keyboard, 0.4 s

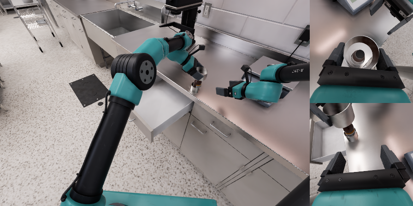R 372 475 547, -45 50 74, 86 0 52, 94. L 252 449 646, 80 57 -20, -25 0 -97, 80. Camera 762, 0 74 68, 100 0 0

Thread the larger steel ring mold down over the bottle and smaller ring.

L> a2 f48 x10
